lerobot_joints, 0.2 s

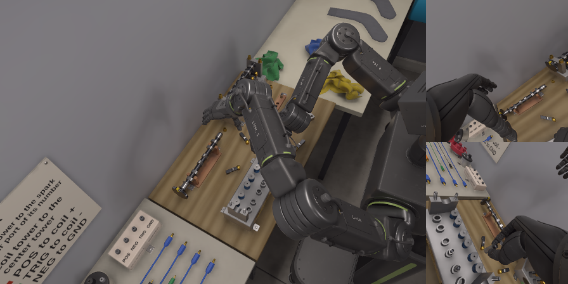R joints 116 19 -104 113 74 -65 79, 465 45 204, 0 -1 -100, 93 37 -1, 2, tips 12 27 104, 13 47 105, 6 38 53, -9 35 47, -18 35 43. L joints 140 24 -119 87 104 -68 57, 565 87 374, 0 0 -100, -100 0 0, 81, tips 13 10 103, 18 -89 104, 3 -90 105, -11 -90 102, -24 -88 86. Torso joints 697. Base. Camera 275 560 1108, 33 -45 -83, -88 -46 -10
{"right_j1.pos": 116.3, "right_j2.pos": 19.4, "right_j3.pos": -104.4, "right_j4.pos": 113.5, "right_j5.pos": 73.7, "right_j6.pos": -65.3, "right_j7.pos": 79.1, "right_grip.pos": 3, "right_thumb_x.pos": 12.1, "right_thumb_y.pos": 27.4, "right_thumb_z.pos": 104.0, "right_index_x.pos": 13.4, "right_index_y.pos": 46.7, "right_index_z.pos": 105.5, "right_middle_x.pos": 5.6, "right_middle_y.pos": 38.1, "right_middle_z.pos": 52.9, "right_ring_x.pos": -8.5, "right_ring_y.pos": 35.1, "right_ring_z.pos": 47.3, "right_little_x.pos": -18.2, "right_little_y.pos": 34.8, "right_little_z.pos": 42.9, "left_j1.pos": 140.3, "left_j2.pos": 24.2, "left_j3.pos": -118.7, "left_j4.pos": 87.4, "left_j5.pos": 104.1, "left_j6.pos": -68.0, "left_j7.pos": 57.3, "left_grip.pos": 100, "left_thumb_x.pos": 12.6, "left_thumb_y.pos": 10.3, "left_thumb_z.pos": 103.3, "left_index_x.pos": 17.7, "left_index_y.pos": -89.0, "left_index_z.pos": 104.3, "left_middle_x.pos": 3.3, "left_middle_y.pos": -89.5, "left_middle_z.pos": 105.2, "left_ring_x.pos": -10.5, "left_ring_y.pos": -90.1, "left_ring_z.pos": 102.1, "left_little_x.pos": -23.7, "left_little_y.pos": -87.9, "left_little_z.pos": 85.7, "t1.pos": 696.5, "forward.pos": 0.0, "left.pos": 0.0, "turn_left.pos": 0.0}

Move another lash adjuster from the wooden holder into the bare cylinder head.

{"right_j1.pos": 112.6, "right_j2.pos": 8.8, "right_j3.pos": -104.3, "right_j4.pos": 108.5, "right_j5.pos": 69.8, "right_j6.pos": -65.3, "right_j7.pos": 84.5, "right_grip.pos": 0, "right_thumb_x.pos": 13.6, "right_thumb_y.pos": 39.9, "right_thumb_z.pos": 99.7, "right_index_x.pos": 15.4, "right_index_y.pos": 32.6, "right_index_z.pos": 99.7, "right_middle_x.pos": 5.6, "right_middle_y.pos": 38.0, "right_middle_z.pos": 52.7, "right_ring_x.pos": -8.6, "right_ring_y.pos": 35.3, "right_ring_z.pos": 47.2, "right_little_x.pos": -17.8, "right_little_y.pos": 34.4, "right_little_z.pos": 43.2, "left_j1.pos": 140.3, "left_j2.pos": 24.3, "left_j3.pos": -118.7, "left_j4.pos": 87.4, "left_j5.pos": 104.1, "left_j6.pos": -68.0, "left_j7.pos": 57.3, "left_grip.pos": 100, "left_thumb_x.pos": 12.6, "left_thumb_y.pos": 10.3, "left_thumb_z.pos": 103.3, "left_index_x.pos": 17.7, "left_index_y.pos": -89.0, "left_index_z.pos": 104.3, "left_middle_x.pos": 3.3, "left_middle_y.pos": -89.5, "left_middle_z.pos": 105.2, "left_ring_x.pos": -10.5, "left_ring_y.pos": -90.1, "left_ring_z.pos": 102.1, "left_little_x.pos": -23.7, "left_little_y.pos": -87.9, "left_little_z.pos": 85.7, "t1.pos": 696.4, "forward.pos": 0.0, "left.pos": 0.0, "turn_left.pos": 0.0}
